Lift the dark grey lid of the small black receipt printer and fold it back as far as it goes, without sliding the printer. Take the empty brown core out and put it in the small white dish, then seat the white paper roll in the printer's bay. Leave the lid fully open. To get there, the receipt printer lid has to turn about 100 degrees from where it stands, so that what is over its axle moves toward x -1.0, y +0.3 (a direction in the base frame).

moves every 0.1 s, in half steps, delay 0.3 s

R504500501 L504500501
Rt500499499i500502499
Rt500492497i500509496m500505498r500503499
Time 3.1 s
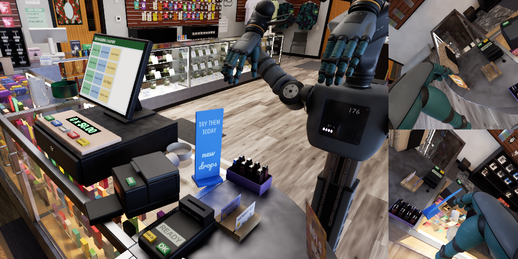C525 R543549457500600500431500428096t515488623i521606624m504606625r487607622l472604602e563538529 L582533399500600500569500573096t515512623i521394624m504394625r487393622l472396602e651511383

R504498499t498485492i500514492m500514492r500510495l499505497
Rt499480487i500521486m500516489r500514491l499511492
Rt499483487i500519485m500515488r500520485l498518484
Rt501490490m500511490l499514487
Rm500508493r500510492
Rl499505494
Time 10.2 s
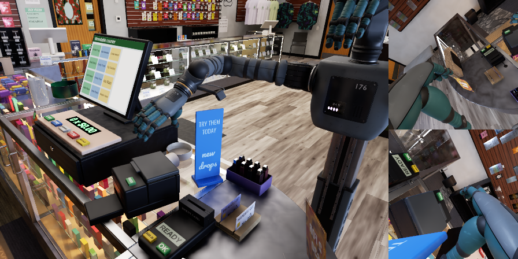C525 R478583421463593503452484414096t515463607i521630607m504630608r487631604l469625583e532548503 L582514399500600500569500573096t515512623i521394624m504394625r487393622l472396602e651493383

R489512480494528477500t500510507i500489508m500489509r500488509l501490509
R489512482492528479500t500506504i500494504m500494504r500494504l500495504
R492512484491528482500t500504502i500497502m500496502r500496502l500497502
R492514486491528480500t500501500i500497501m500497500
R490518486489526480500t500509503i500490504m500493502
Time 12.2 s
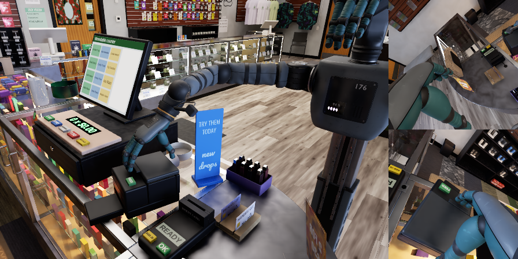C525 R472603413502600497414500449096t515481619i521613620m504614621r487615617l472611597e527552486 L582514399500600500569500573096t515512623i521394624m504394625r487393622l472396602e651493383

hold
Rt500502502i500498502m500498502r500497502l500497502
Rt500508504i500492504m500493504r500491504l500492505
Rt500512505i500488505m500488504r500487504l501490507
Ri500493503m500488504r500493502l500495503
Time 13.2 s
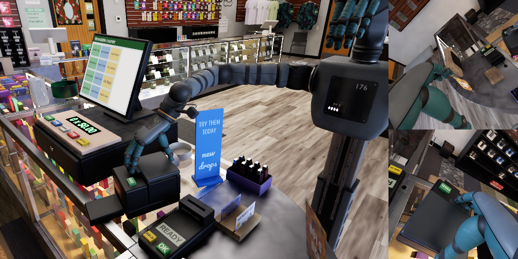C525 R472603413500600496414498449096t516485622i521608623m504610623r487606621l472603603e527553486 L582515399500600500569500573096t515512623i521394624m504394625r487393622l472396602e651493383

R501504502499502502500r501491502
R501502504496502507500t500546499i499470505
R503500505495500512500
R503498505493500514500e500496516
R503502503494502510500
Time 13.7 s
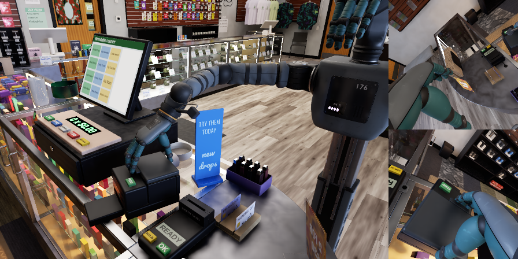C525 R473603413499600495414497449096t516490623i521609622m504608623r488608621l472603603e527553486 L582515399500600500569500573096t515512623i521394624m504394625r487393622l472396602e651493383

hold
hold
hold
R502490499499502504500t498537502i500475506m500490502r500494502
R503474497t497527502i500480505m500493501r500495502
R506456498502504499500t497517502i500484505m500495501r500496501
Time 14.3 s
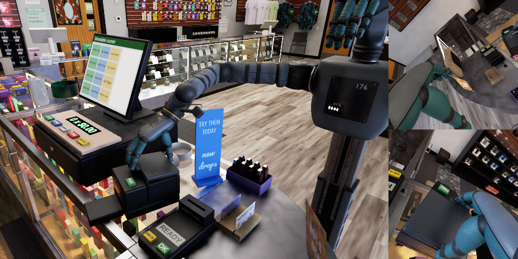C525 R473602413494599492414490449096t516490623i521610622m504609623r488609620l472603603e528552490 L582514399500600500569500573096t515512623i521394624m504394625r487393622l472396602e651493383

R511440501506502490500t498508502i500490504m500497501r500497501
R525440508510500483500t501498500i500501500m500501500r500501500
R533444514511500480500t502486498i500508497m500505499r500504499
R536448517510500483500t502489498i500506497m500504498r500504498l500501499
R538456519507498488500r500502499l500501500
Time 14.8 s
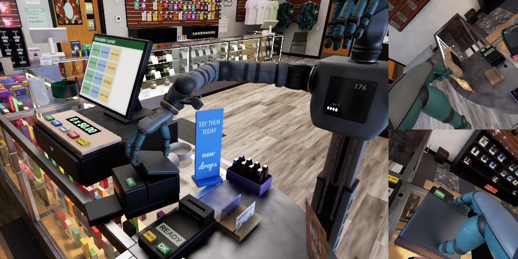C525 R473594413496600494413493450085t513503625i521603625m504605624r488606621l472603603e528549489 L582515399500600500569499573096t515512623i521394624m504394625r487393622l472396602e651493383

R541462522504500493500
R543468524501500498500l500499500
R548474525501500502500
R550478526499500502500
R548484527r500499500
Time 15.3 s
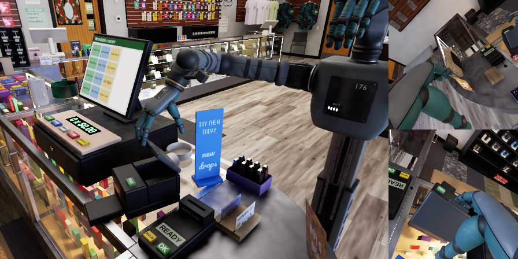C525 R482581418509600501414508450096t515488623i521612621m504611622r488611620l472604602e528544490 L582514399500600500569500573096t515512623i521394624m504394625r487393622l472396602e651493383

R545490523
R538494519
R533498516i500498501
R528500513i500497502
R523502510i500496502r500499501
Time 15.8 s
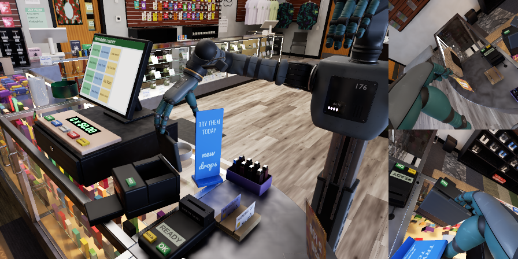C525 R495577425508600500413507450096t515488623i521611621m504610622r488610620l472600605e531544500 L582514399500600500569500573096t515512623i521394624m504394625r487393622l472396602e651493383

R514502507m500500501r500498501
R504500501
R490498494e497490490
R480494487500500500500
R475478482499500504500
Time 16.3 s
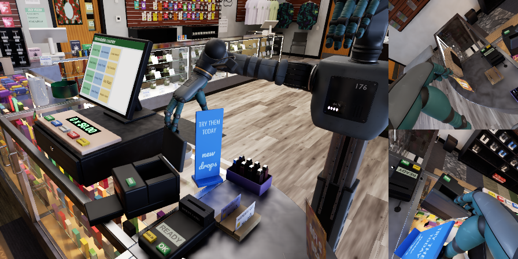C525 R501576429508600500413507450096t515488623i521608623m504610622r488609621l472600605e533545504 L582514399500600500569500573096t515512623i521394624m504394625r487393622l472396602e651493383

R468464481498500507500t500498499l499504498
R449466470496500507500m500499500
R433480460494500508500i500499501m500498502l500504498
R453492471m500497502
R485498490499500504500t500500501m500497502r500499501l500501499
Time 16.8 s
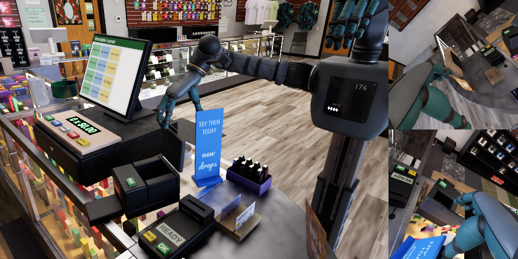C525 R494572425506600499413505450096t515488623i521607623m504610623r488608621l472601604e531542500 L582515399500600500569500573096t515512623i521394624m504394625r487393622l472396602e651493383

hold
hold
hold
hold
Rm500499500
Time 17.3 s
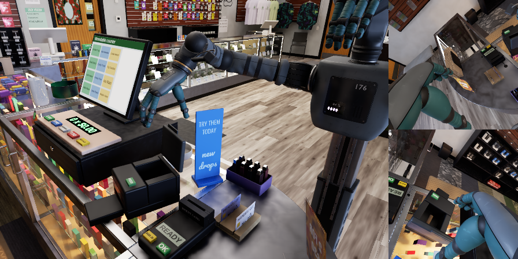C525 R484570419502600497413500450096t515486622i521606624m504607625r488608621l472603603e529541493 L582515399500600500569500573096t515512623i521394624m504394625r487393622l472396602e651493383

Ri498500500m500485500r500492501l499502499
Rt500501500i496500500m500453485r500465497l501482505
Ri495499500m501444465r501438473l505450496
Ri496499500m502457453r502444448l507438470
Rm502481464r501469452l505459452
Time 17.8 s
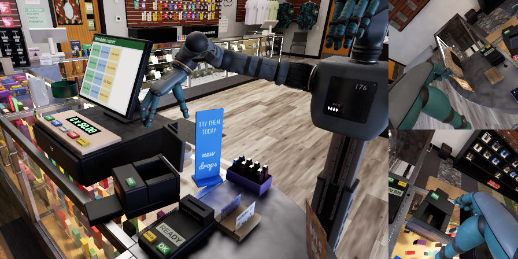C525 R484570419502600497413500450096t515487623i521606624m504603625r488606622l472601604e529541493 L582514399500600500569500573096t515512623i521394624m504394625r487393622l472396602e651493383

Ri499500500r500495473
Rm501498494r501500491l500501483
Rr500501496l500500496
Rm500500499r501500498l500500498
Rr500500498
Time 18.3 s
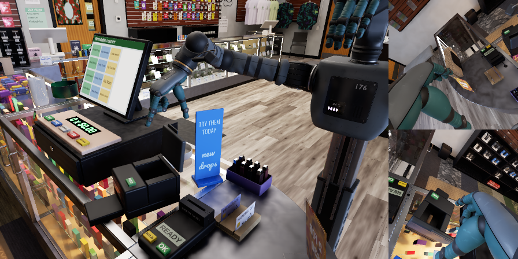C525 R484570419502600497413500450072t515488623i515605624m506544576r489540571l479538565e529541493 L582514399500600500569500573096t515512623i521394624m504394625r487393622l472396602e651493383

hold
Rr500500499
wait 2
R488498487502484499500t500508502i500498501
R472498472504468499500t500514502i500493502
R467502467504462499500t500517501i500489501
R472508472504462499500t500512500i500488501
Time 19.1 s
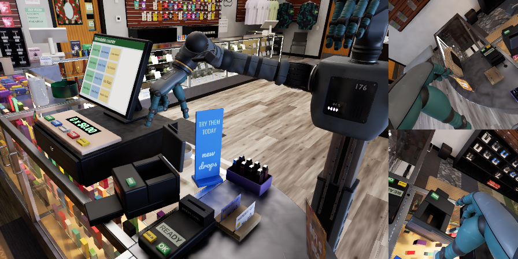C525 R484570419502600497413500450072t515488623i515605624m506543574r490540566l478539560e529541493 L582514399500600500569500573096t515512623i521394624m504394625r487393622l472396602e651493383

R478514479504464501500t500510500i500489500
R483522484504464501500t500512500i500488500
R489530490504462501500t500516500i500489500
R495538495504462501500i500489500
R499544498505462503500t500509500i500488500
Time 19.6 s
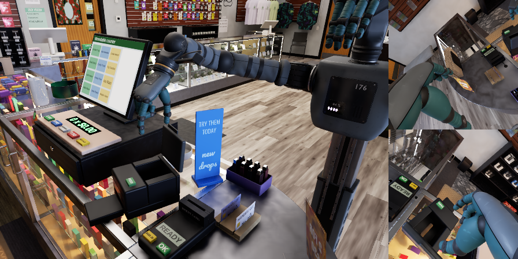C525 R475572412504600502434504425046t515506624i515591626m506543574r490540566l478539560e528541481 L582515399500600500569500573096t515512623i521394624m504394625r487393622l472396602e651493383

R502546499505464503500t500507500i499488500
R504546501505464503500t500499500i500498500
R507546502505462503500t500505499i500494499m500500498r500500498l501500498
R511546503505462503500t500502500i500496500m499500500r500500499l501500500
R514546505505462503500t500504499i500494499m500500499l501500499
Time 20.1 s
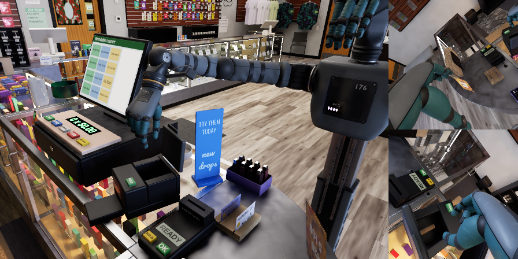C525 R473583410501600507464507407020t515524625i515573626m506543574r490540566l478539560e528546472 L582514399500600500569500573096t515512623i521394624m504394625r487393622l472396602e651493383

R514546507503462503500t500499500i500499500m500500501r500500501l500500501
R514542507503466503500t500502500i500497500
R513524503502480501500t500504499i500495499m500500498r500500498l500500498
R511506501t500501500i500499500m500500501r500501500l501500500
Rt500499500i500501500r500500501l500500501
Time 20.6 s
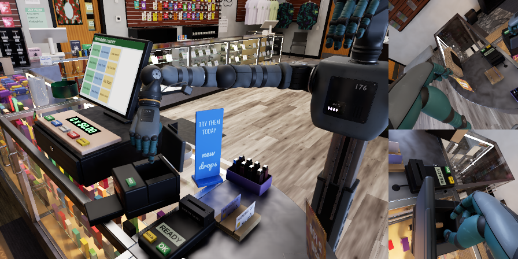C525 R474596411496599511499511401013t515527624i515567625m506543573r490540565l479539559e528551464 L582514399500600500569500573096t515512623i521394624m504394625r487393622l472396602e651493383

Rt500499501i500501501r500500501l500500501
Rt500501500i500497500m500501500
Rt500501500i499499500
Rt500503499i500497499
Rt500500501i500501500
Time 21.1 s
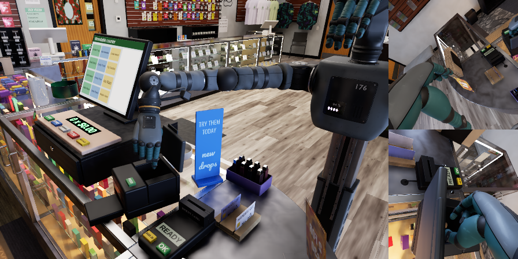C525 R474599411494599511508512401012t515528624i516566625m506543574r490540566l479539560e529551461 L582514399500600500569500573096t515512623i521394624m504394625r487393622l472396602e651493383

hold
Rt500499501
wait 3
R518460506500498500500
R532422510e492470550
R546412519
R553428521
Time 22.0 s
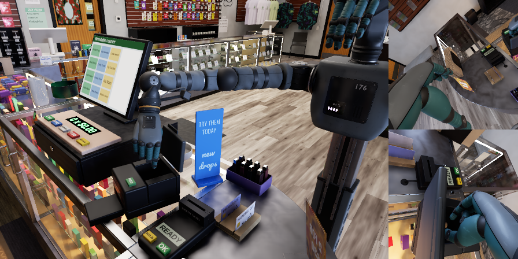C525 R474599411494599511508512401011t515529625i516565625m506544574r490540566l479539559e529551461 L582514399500600500569500573096t515512623i521394624m504394625r487393622l472396602e651493383

R541458516
R527486509
R518500506
R514500505
hold
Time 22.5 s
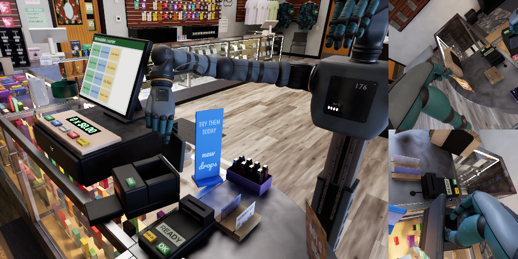C525 R484581416494599511509512401011t515529625i516565625m506544574r490540566l479539559e527546478 L582514399500600500569500573096t515512623i521394624m504394625r487393622l472396602e651493383

hold
Rt503499500
Rt504499500
R504500499t504498500
R483508490t505498500
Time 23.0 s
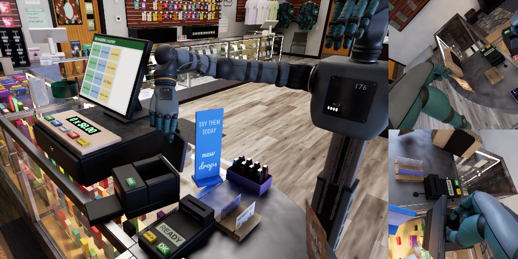C525 R486581416494599511509512401010t513530624i516565625m506544574r490540566l479539559e527546481 L582515399500600500569500573096t515512623i521394624m504394625r487393622l472396602e651493383

R459518480
R459536480t501499500
R473556484t498500500
R481568492
R489568499
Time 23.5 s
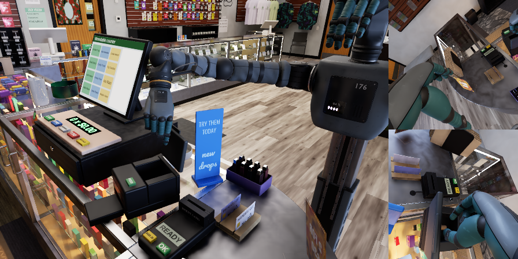C525 R481583414495599511509512401011t517528624i516565625m506544574r490540566l479539559e527546473 L582514399500600500569500573096t515512623i521394624m504394625r487393622l472396602e651493383

R496544501
R504516501
R508500500501500502500
hold
hold
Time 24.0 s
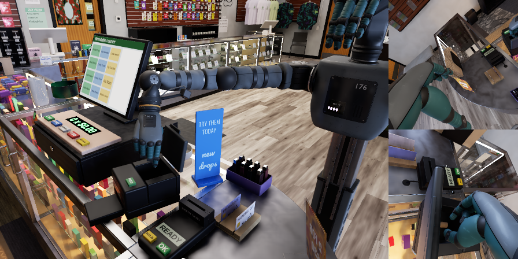C525 R475599412495599511509512401011t515528624i516565625m506544574r490540566l479539559e529551462 L582514399500600500569500573096t515512623i521394624m504394625r487393622l472396602e651493383

hold
R509530504
R512560505
R510564506499500498500
R507552502
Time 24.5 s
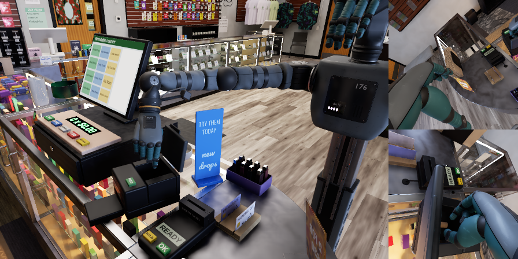C525 R475600412494599512509512401011t515528624i516565625m506544574r490540566l479539559e529551462 L582514399500600500569500573096t515512623i521394624m504394625r487393622l472396602e651493383

R509538502
R511526503501500502500
R511516503505500503500
R510516506513500503500
R507514504513500501500i499500500l500500501
